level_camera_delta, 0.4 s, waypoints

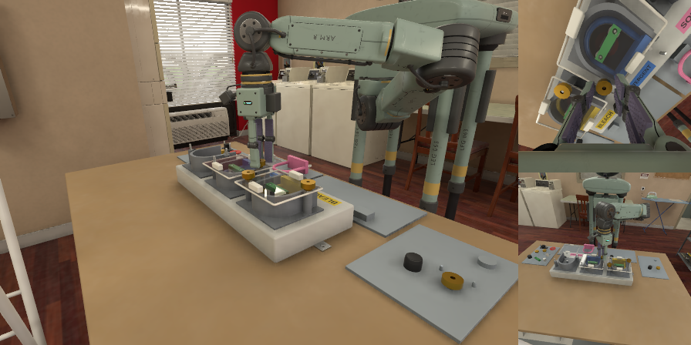R -5 187 616, 1 100 0, 43 0 90, 33. Base. Camera 309, -1 34 94, 100 3 0

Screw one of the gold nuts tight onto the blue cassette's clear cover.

R500500500500396500500
